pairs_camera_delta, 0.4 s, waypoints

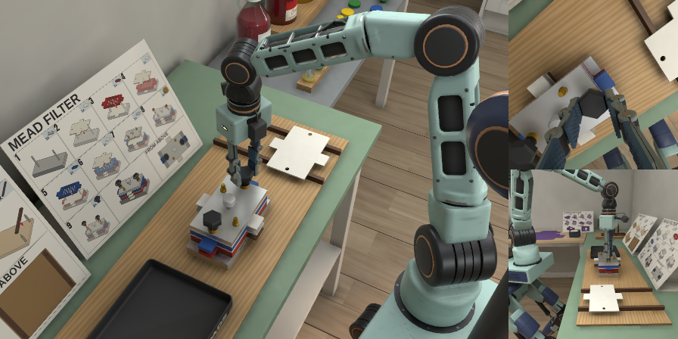R -21 3 1223, 0 69 73, 76 -47 45, 35. Base. Camera 1824, 1 -69 -73

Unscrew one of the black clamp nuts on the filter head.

position x=+0 y=-1 z=+1 rotation rx=+0.1 ry=-11.3 rz=-12.0 grip=+19
